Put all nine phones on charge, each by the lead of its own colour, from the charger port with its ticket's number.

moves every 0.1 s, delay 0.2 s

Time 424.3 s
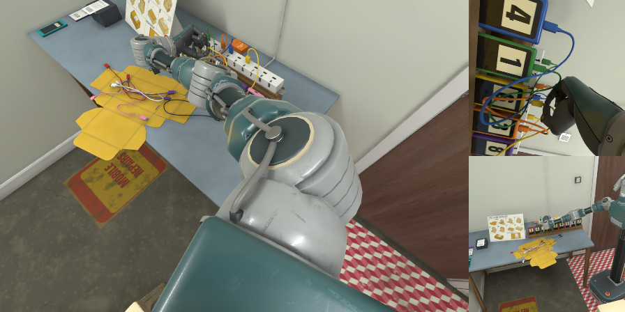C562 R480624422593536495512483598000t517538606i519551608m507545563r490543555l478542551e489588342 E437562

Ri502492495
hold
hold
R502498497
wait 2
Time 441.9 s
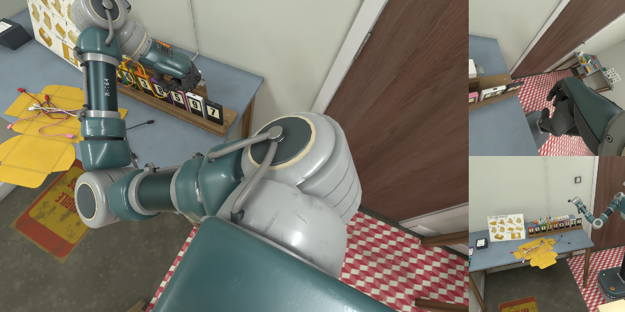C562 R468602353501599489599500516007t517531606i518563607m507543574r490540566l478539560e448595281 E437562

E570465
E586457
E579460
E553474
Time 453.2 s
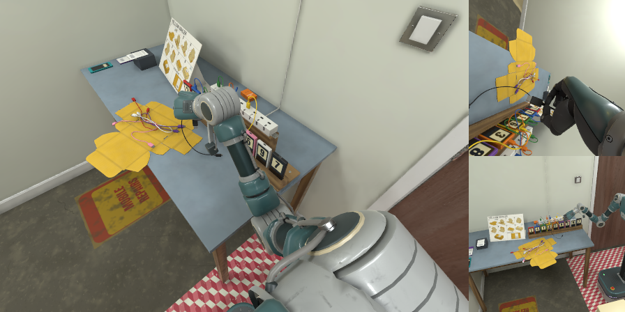C550 R470601386508560580401500510000t517538606i519552608m507544570r490541562l479540557e525627302 E461550

R505443505515514496500e480483521
R504442505514515496500
R503442503513516495500
R501443498511517495500
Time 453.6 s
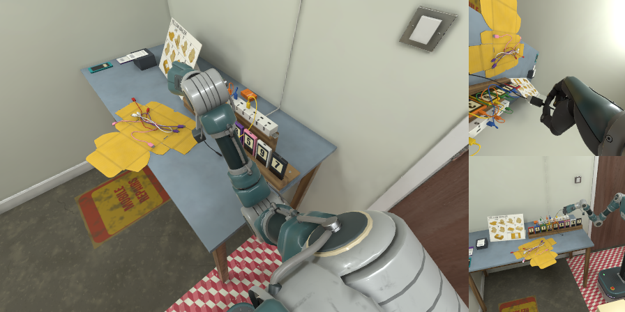C550 R474577389528539588405500530000t517538606i519552608m507544569r491541562l479540556e517620310 E461550

R494450485509517495500
R487460472507518496500e476472518
R482473461505518496500e476477511
R481482458504517497500e472482502
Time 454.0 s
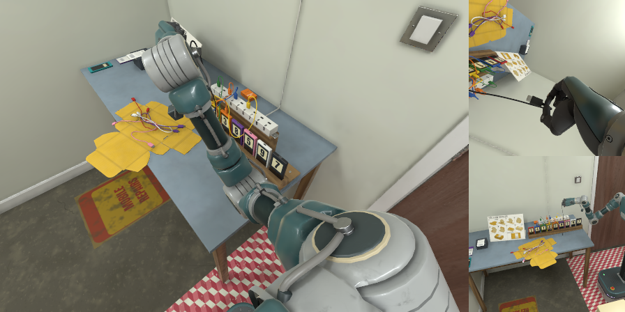C550 R474555386551524583415500552000t517538606i519552608m507544569r491541562l479540556e506609319 E461550

R481488461502514498500
R484490467501513499500e469489490
R488492473501511499500m499500501e473491490
R491493480500508500500
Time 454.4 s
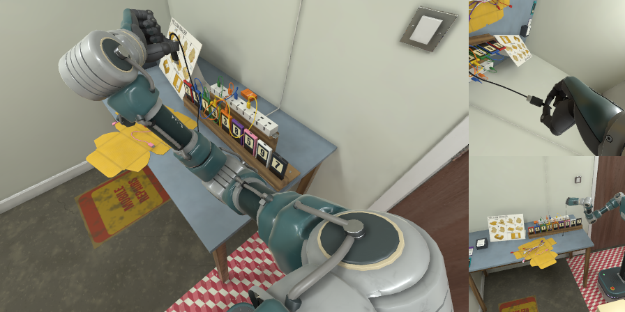C550 R467547370569518570429500570000t517538606i519552608m507544569r491541562l479540556e494602318 E461550

R495496489500504500500
Rm500500499
hold
hold
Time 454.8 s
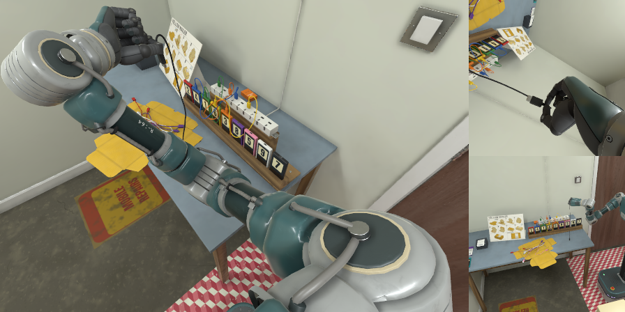C550 R465545363575518563436500577000t517538606i519552608m506544570r491541562l479540556e489600316 E461550

hold
hold
R499500498
hold
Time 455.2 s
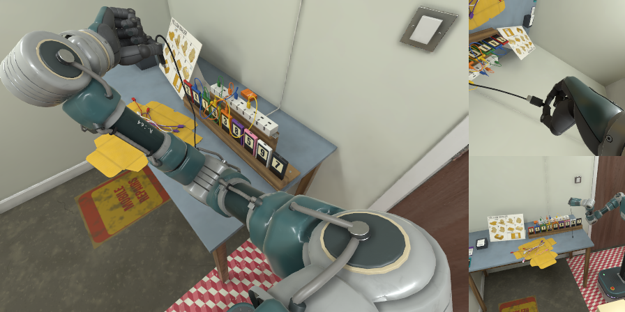C550 R464545363575518563436500577000t517538606i519552608m506544569r491541562l479540556e489600316 E461550

R499500499
hold
hold
hold
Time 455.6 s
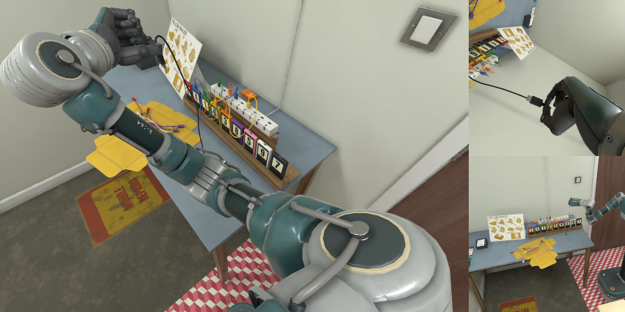C550 R464546363575518563436500577000t517538606i519552608m506544569r491541562l479540556e489600316 E461550

hold
hold
hold
hold
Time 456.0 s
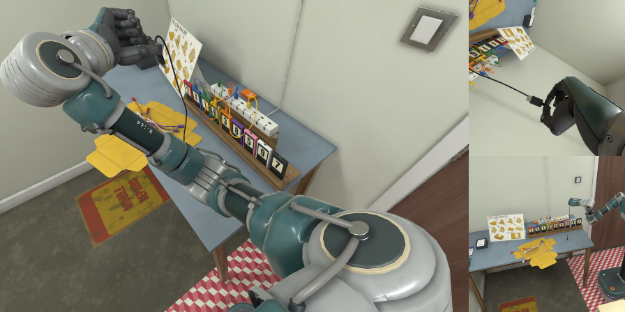C550 R464546363575518563436500577000t517538606i519552608m506544569r491541562l479540556e489600316 E461550

hold
hold
hold
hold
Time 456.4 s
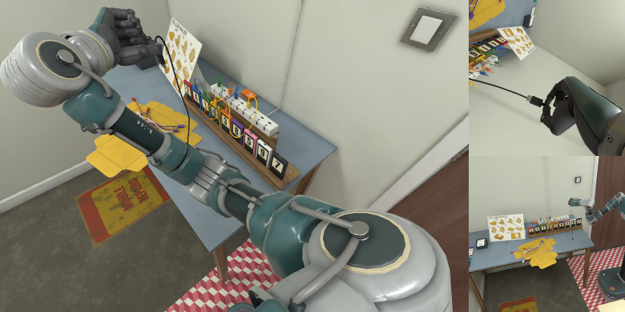C550 R464546363575518563436500576000t517538606i519552608m506544569r491541562l479540556e489600316 E461550

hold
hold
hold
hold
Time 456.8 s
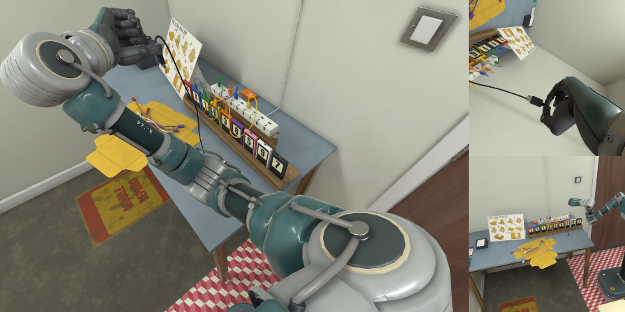C550 R464546363575518563436500577000t517538606i519552608m506544569r491541562l479540556e489600316 E461550

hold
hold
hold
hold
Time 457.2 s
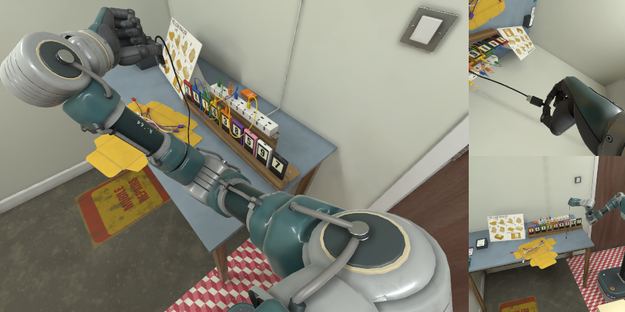C550 R464546363575518563436500577000t517538606i519552608m506544569r491541562l479540556e489600316 E461550

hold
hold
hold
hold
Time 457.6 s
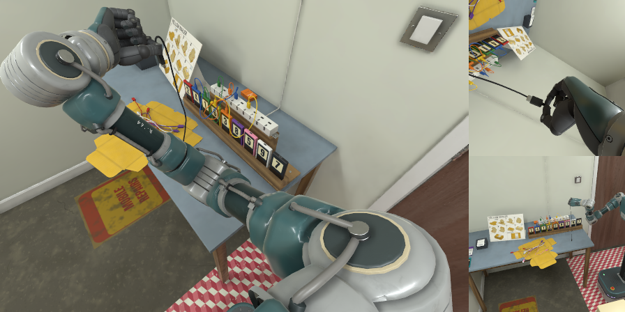C550 R464546363575518563436500577000t517538606i519552608m506544569r491541562l479540556e489600316 E461550

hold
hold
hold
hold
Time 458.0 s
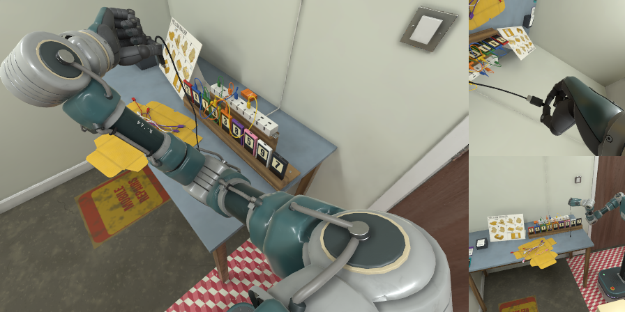C550 R464546363575518563436500577000t517538606i519552608m506544569r491541562l479540556e489600316 E461550

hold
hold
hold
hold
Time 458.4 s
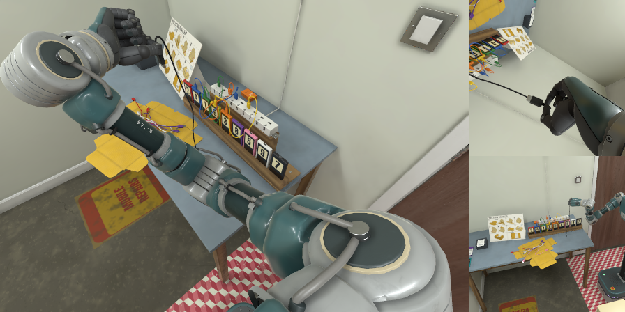C550 R464546363575518563436500577000t517538606i519552608m506544569r491541562l479540556e489600316 E461550

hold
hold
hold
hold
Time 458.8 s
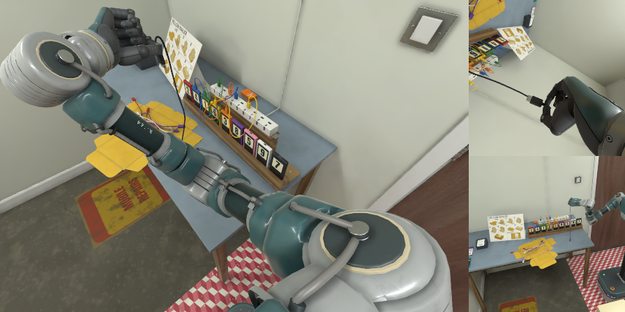C550 R464546363575518563436500577000t517538606i519552608m506544569r491541562l479540556e489600316 E461550

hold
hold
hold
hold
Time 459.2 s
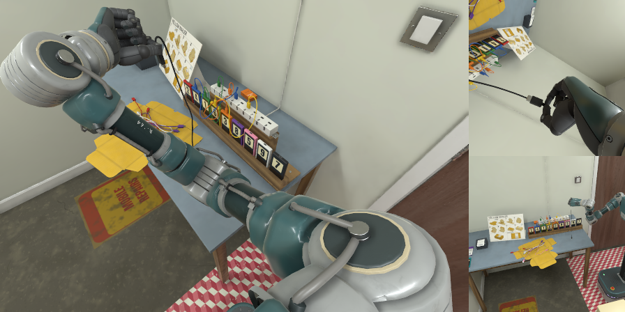C550 R464546363575518563436500577000t517538606i519552608m506544569r491541562l479540556e489600316 E461550

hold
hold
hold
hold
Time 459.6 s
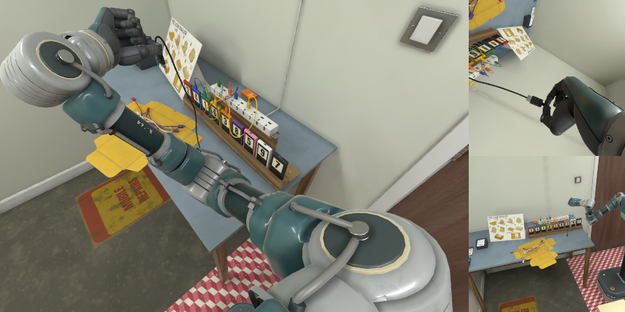C550 R464546363575518563436500577000t517538606i519552608m506544569r491541562l479540556e489600316 E461550

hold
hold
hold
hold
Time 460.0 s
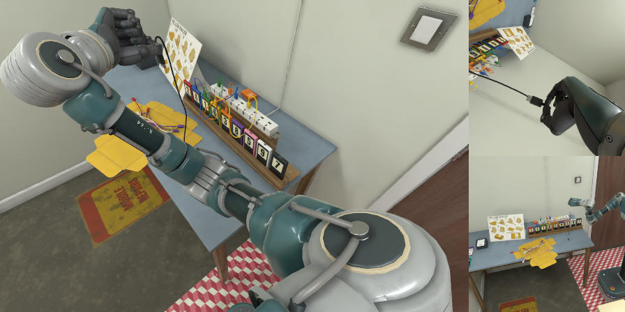C550 R464546363575518563436500577000t517538606i519552608m506544569r491541562l479540556e489600316 E461550

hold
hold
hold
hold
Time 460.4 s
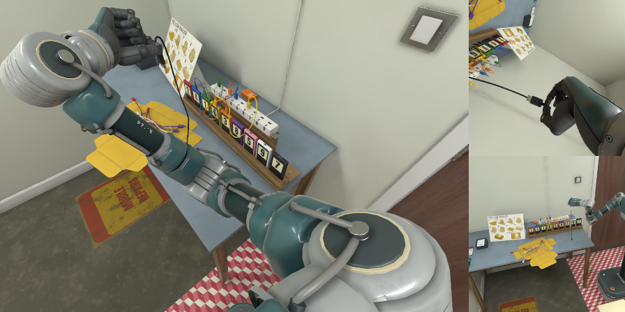C550 R464546363575518563436500577000t517538606i519552608m506544569r491541562l479540556e489600316 E461550

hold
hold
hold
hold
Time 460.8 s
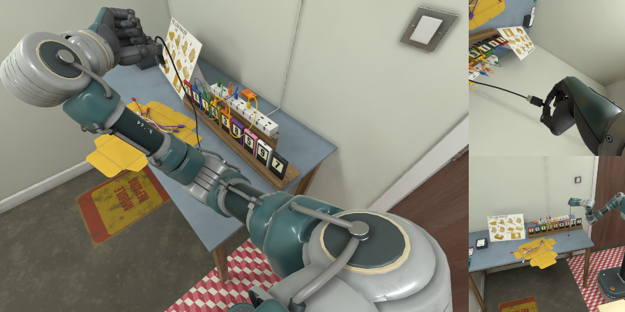C550 R464546363575518563436500577000t517538606i519552608m506544569r491541562l479540556e489600316 E461550

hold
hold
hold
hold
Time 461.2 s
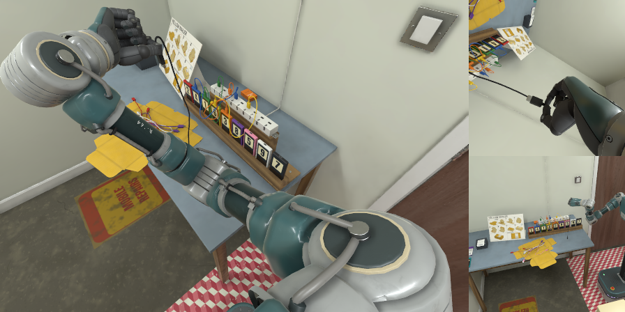C550 R464546363575518563436500577000t517538606i519552608m506544569r491541562l479540556e489600316 E461550

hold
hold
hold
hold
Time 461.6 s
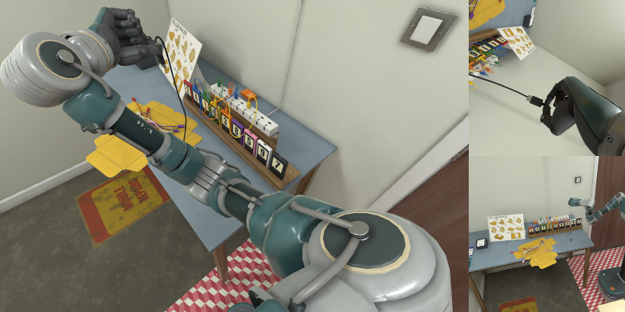C550 R464546363575518563436500577000t517538606i519552608m506544569r491541562l479540556e489600316 E461550

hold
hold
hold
R500511498
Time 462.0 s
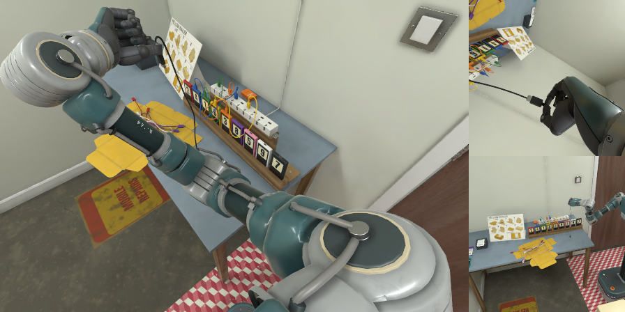C550 R464546363575518563436500577000t517538606i519552608m506544569r491541562l479540556e489600316 E461550

R501525498
R503539501
R507545505
R517546515
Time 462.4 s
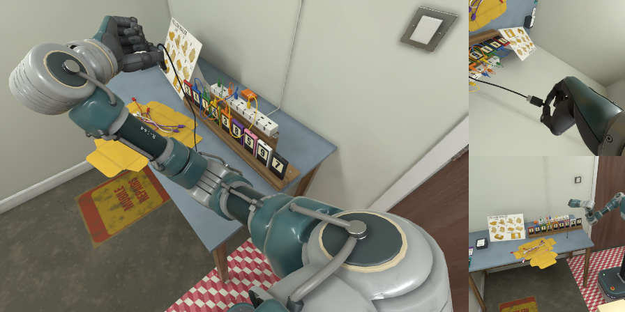C550 R464551363575518563436500576000t517538606i519552608m506544569r491541562l479540556e491604314 E461550

R529542527
R538535536
R542529540e550512504
R543527541
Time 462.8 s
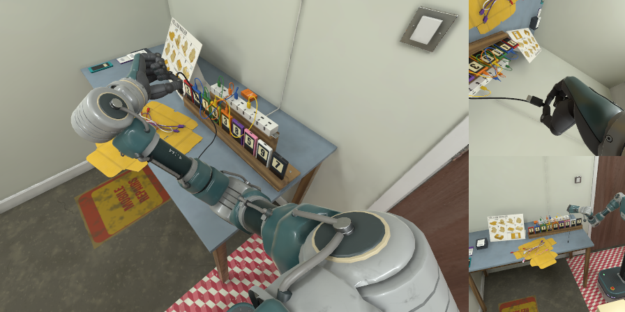C550 R473571372575517563436500577000t517538606i519552608m506544569r491541562l479540556e511618311 E461550

R543526541
R543526541
R543526541m500500501
R544526541
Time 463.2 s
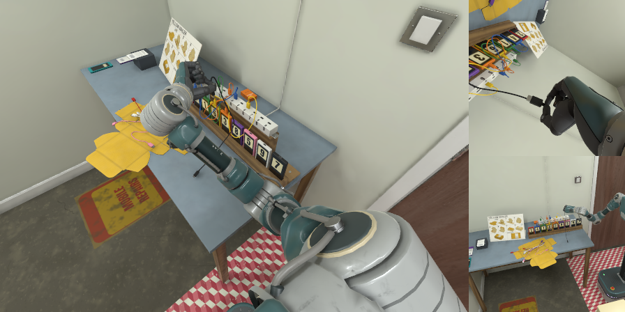C550 R490583390576517563436500577000t517538606i519552608m506544569r491541562l479540556e529620312 E461550

R543526541r499500501l500500501
R541525539
R538524536m500500501
R532523530500500500500
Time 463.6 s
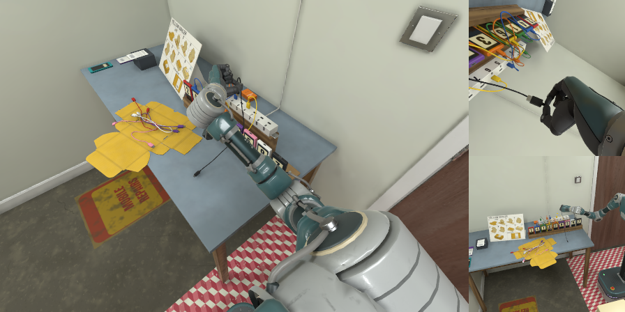C550 R506592406576517563436500577000t517538606i519552608m506544570r490541562l479540556e541620312 E461550

R525524523
R516524514
R509522507
R504513502
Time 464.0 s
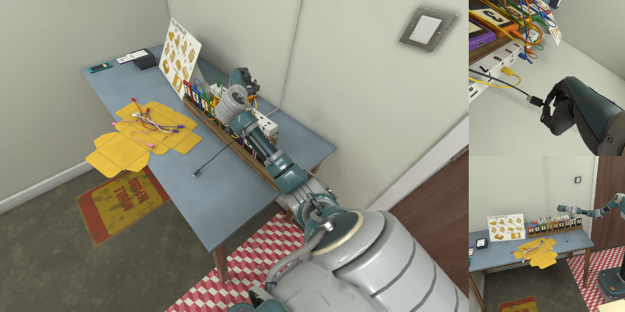C550 R520604421576517563436500577000t517538606i519552608m506543570r490541562l478540557e550619312 E461550

R501504499m500500499r500500499
Rl501500499
hold
hold
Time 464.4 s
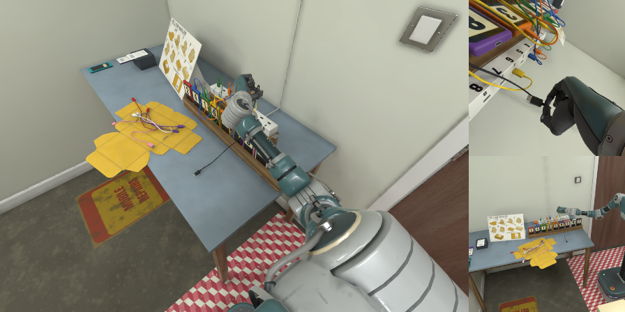C550 R522609423576517563436500577000t517538606i519552608m506543570r490541562l478540557e550619311 E461550

hold
hold
R500498499
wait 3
R500508499501500504500
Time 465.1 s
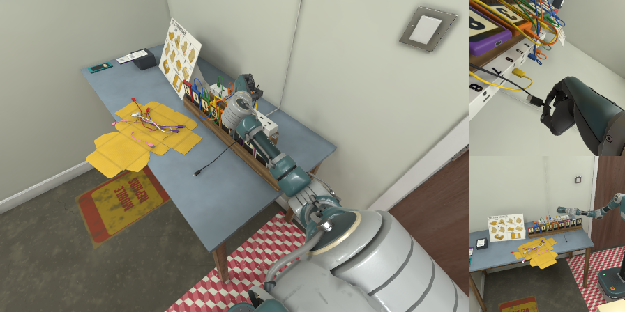C550 R522609423576517563436500577000t517538606i519552608m506543569r490540562l479540556e550619311 E461550

R500517500501501507500
R500525500501501506500m500500499
R500525499501501503500r500501499
R500522498
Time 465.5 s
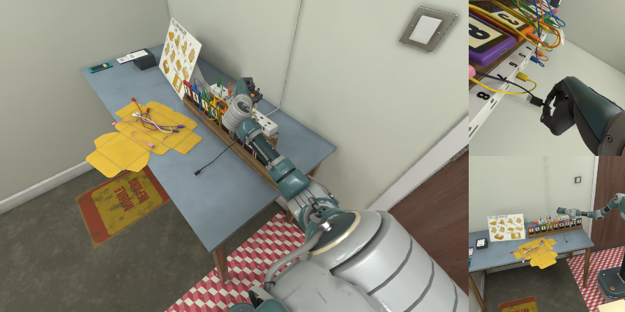C550 R522615423575522563437495577000t517538606i519552608m506544569r490540562l479540556e549621309 E461550

R500516498l500500499
R499509499
R500503499
hold
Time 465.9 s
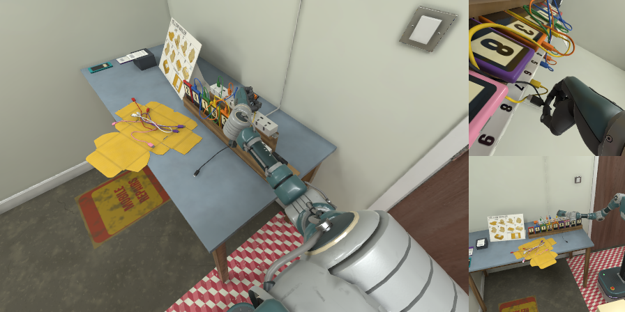C550 R522623423575522562437494578000t517538606i519551608m507544569r490541561l479540555e548623307 E461550

hold
R500501498498500498500
R500503498497500495500
R500505499
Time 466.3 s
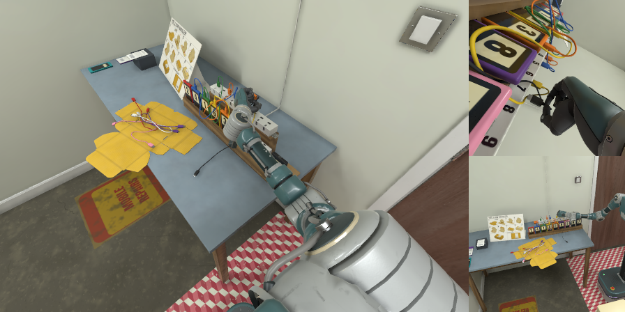C550 R522623423575522562437494578000t517538606i519551608m507544569r490541561l478540555e548623307 E461550

R500507499499500498500
R499507499
hold
Rl500500501
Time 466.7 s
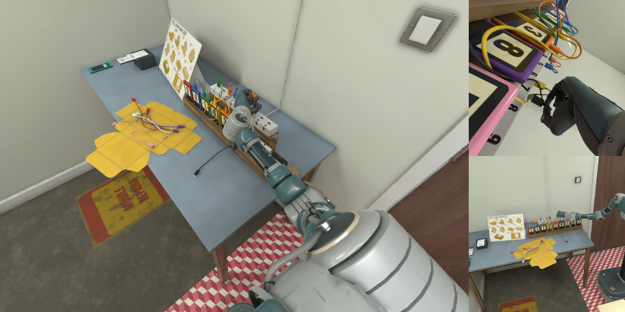C550 R522624424576520562437499578000t516537606i519551608m507544569r490541561l478540555e548622308 E461550

R500504498t503505497i501495497
hold
Rt502504498i501496498m500500501r500500501l501500500
R500501498
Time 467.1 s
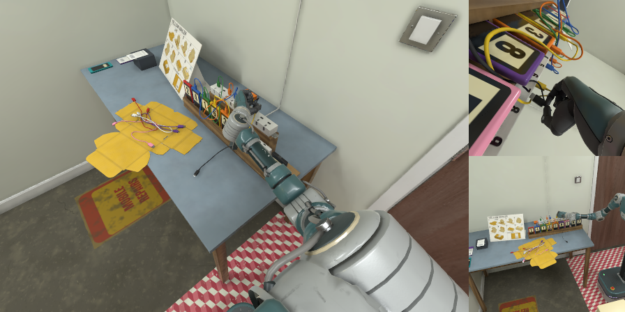C550 R522625424576520562437499578000t516537606i519551608m507544569r490541561l478540556e548622308 E461550

R500496498e503498503
R499490497500501500500t502505498l500500501e503497504
R499490497i501495497
Rt502506497i501494497m500500499l500500499
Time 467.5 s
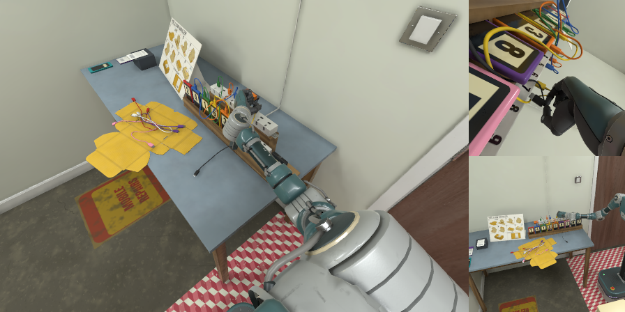C550 R522623423576521561437500578000t516537606i520551608m507543570r490541562l479540556e548622308 E461550

Rt502507497m500500498r500500498
Rt502508496i501493496m500500497r500500497l501501498
Ri501493495m500500497l501501498
Rt502509495i499492495m500500497r500501497l500501498
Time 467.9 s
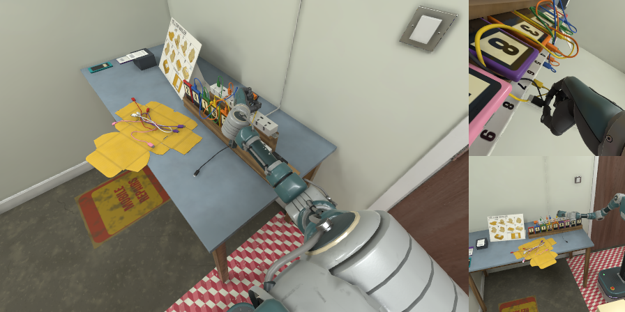C550 R522622423576521561438500578000t517537607i522551608m507544568r490541560l478540555e548621308 E461550

Ri497494496l500500498
R500499499m500501498r500501498l500501498
R502498500504504503500
R504497502510508507500
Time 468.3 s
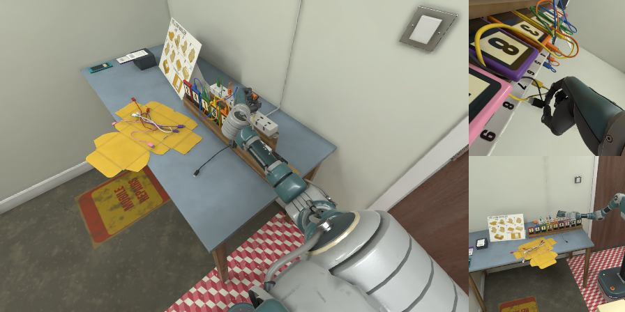C550 R522622423576521561438500578000t515538606i520551608m507544565r490542557l478541552e548621308 E461550

R504498503514512510500
R505498503516513511500
R505499503515513511500t504510495i502491494m500501499r500501499l500500499
R506500502514512510500t504509496i502492495
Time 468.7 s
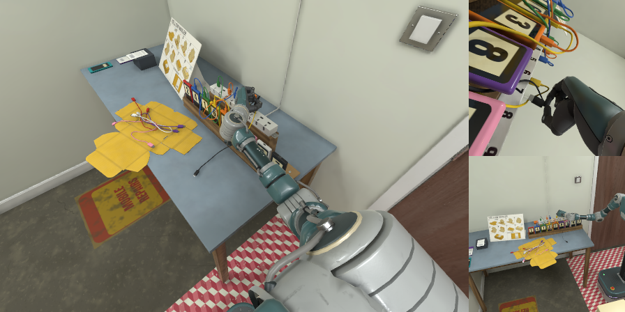C550 R524622424582521553451478585000t515538606i519551608m507545564r490542557l478542552e541623308 E461550

R504502501511509508500
R502503500507506505500
R501502499504503502500
hold
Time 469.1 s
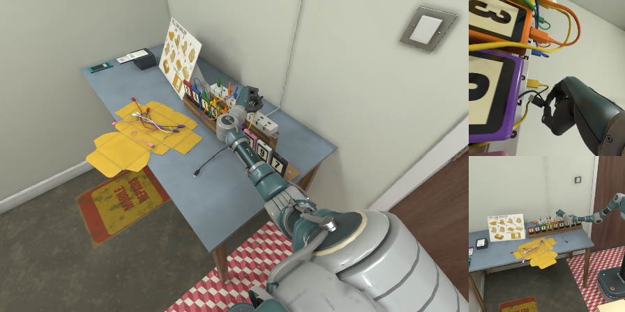C550 R526623425586524545466460585000t515538606i519551608m507546563r490543556l478542551e535622310 E461550

hold
hold
hold
R498499497494502495500
R496498496487504491500
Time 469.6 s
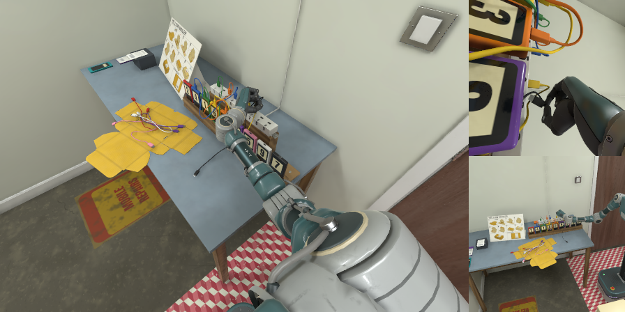C550 R526623425586523545467459585000t515538606i519551608m507546563r490543556l478542551e534622310 E461550

R495498496484506488500
R495499496484506487500
R496500496486505489500
R497501497490503492500
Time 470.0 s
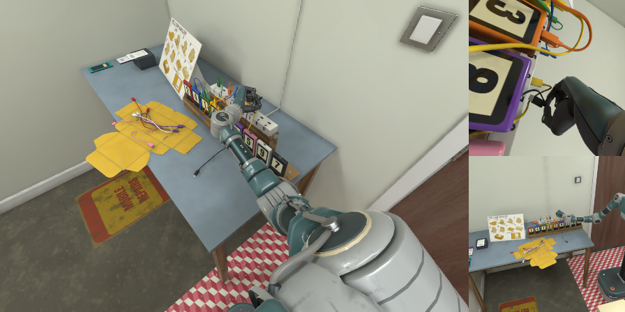C550 R525623424593517534469482593000t515538607i519551608m507546563r490543556l478542551e529620312 E461550

R498501497494502496500t504510495i502491494
R499501498t504511494i502490493
Rt504513493i503488492
Rt504515491i503487490
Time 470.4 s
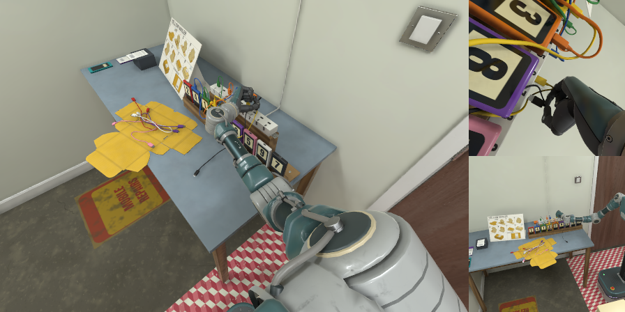C550 R524623423595513529472493596000t515538606i519551608m507546563r490543556l478542551e526619314 E461550

R500501498500499500500t505517490i504485489
R501501498501497500500t505518489i504484488
R503501498501496501500
R503502499
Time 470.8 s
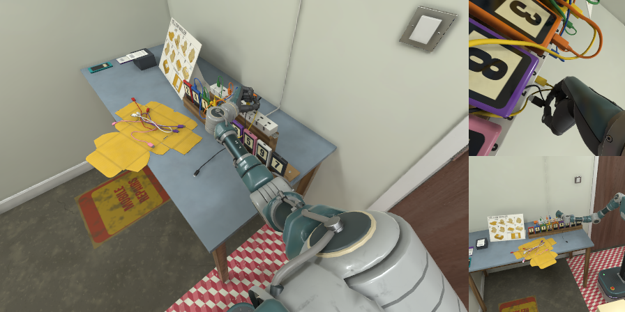C550 R525623423594513530470493595000t515538607i519550608m507546563r490543556l478542551e527619313 E461550

R501503499
R500505498
R499506498500499501500
R496506497498499506500
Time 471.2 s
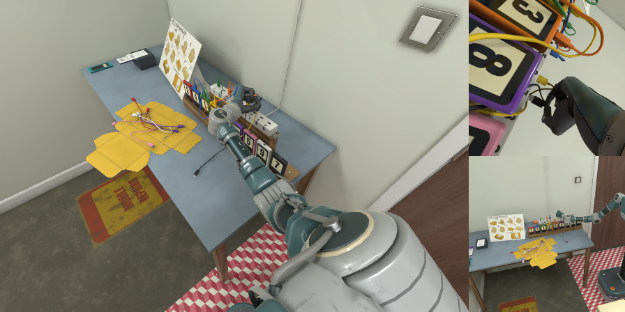C550 R525624424594514532469492595000t515538607i519550608m507546563r490543556l478542551e529620313 E461550

R493505496496499511500
R493504497495500513500
R496504498495500514500t505516490i504486489
R497505498495499515500t505513493i503488492m500499501r499500501l501500501
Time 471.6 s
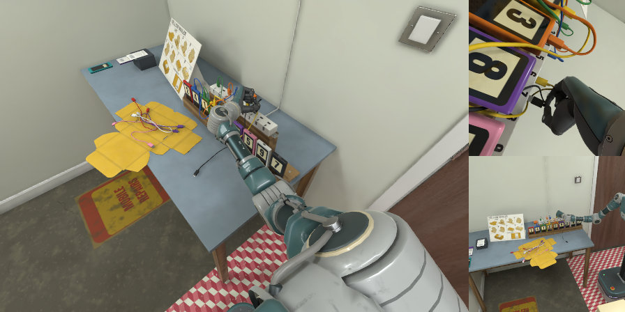C550 R524625423591525532469491595000t515538607i519551608m507546563r490543556l478542551e527620313 E461550

R498505497495499515500t504510495i502491494m500499502r500499502l501499502
R499505497494500515500t504507497i502494496m500499503r500499503
R499505498495500514500t504505497i501495497m500499504r500499503l500499503
R499505498497500509500
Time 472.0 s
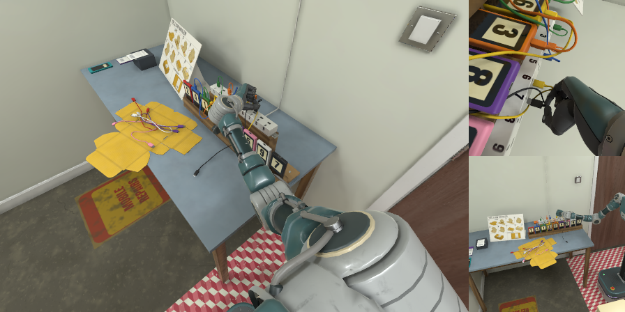C550 R524625423583547530470492595000t514538607i521551608m507544565r490542558l479541552e525620313 E461550

Rt503506496i498495496m500500503r500499502l500499502
Rt504507497
Rt504506497i501495497r500499501
R499500498499500500500m500500501r500500501l501500501
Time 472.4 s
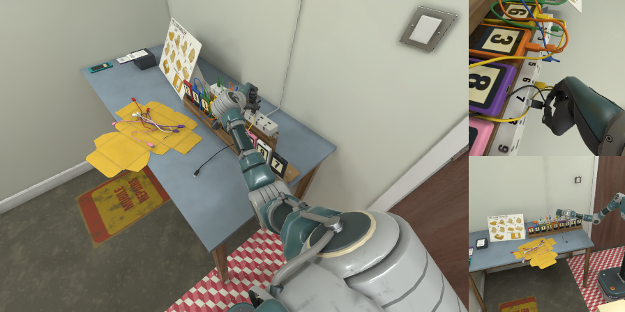C550 R523627423579555528471492595000t514538607i519550608m507544568r490541561l478540555e525620312 E461550

R499501499496500499500
R498501501493500497500
R499504501494500498500
R500508500497500499500
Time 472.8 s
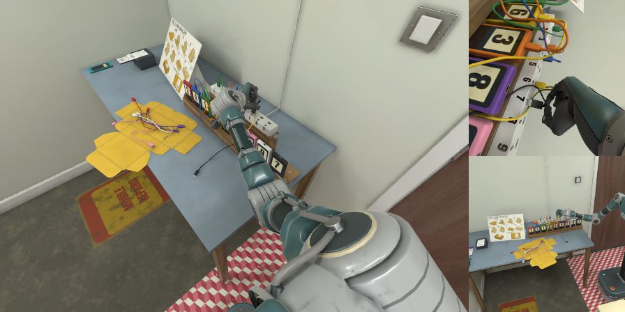C550 R523627423580555525471498596000t514538607i519550608m507544569r490541562l479540556e523619314 E461550

R501511499
R500511498
R500510498
hold
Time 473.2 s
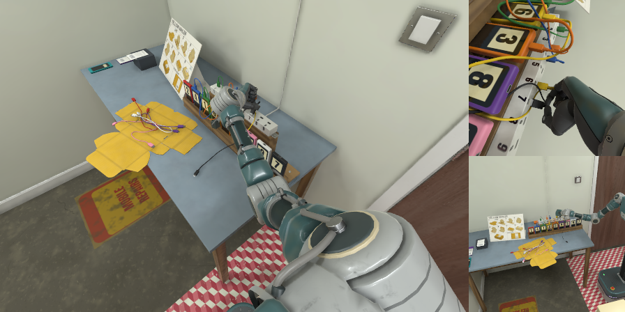C550 R523628424580555525471499596000t514538607i519550608m507544569r490541562l479540556e523618315 E461550

hold
hold
R499505500
R498506500
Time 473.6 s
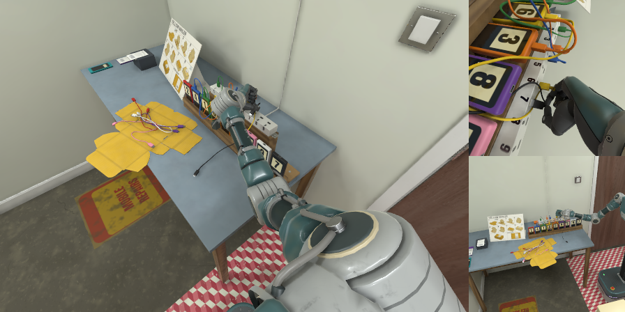C550 R523629424580555525471499596000t514538607i519550608m507544569r490541562l479540556e523618315 E461550

R498508500498500498500
R499510499
R499511499
R499513499
